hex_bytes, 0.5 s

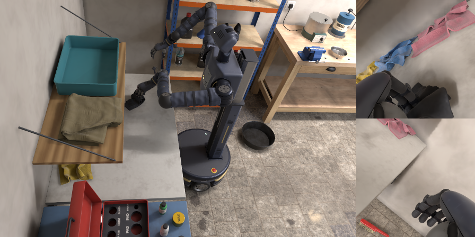R 16 1309 1834, -9 100 -2, -98 -9 -20, 55, tips 15 12 124, 21 82 125, 4 82 125, -13 82 122, -27 84 109. L -85 1354 1439, -22 97 -10, 88 24 40, 9, tips 15 -34 124, 21 -59 125, 4 -58 125, -13 -55 122, -28 -55 109. Base. Camera 2204, 10 73 68, 99 -13 0

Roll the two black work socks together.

8008008008008008006D68008008008008008008008008008008008008008008007C669277F58B7E2744FFF80A7F28077FE80F8047F98197FC7FC81A8007FF80C800800800800
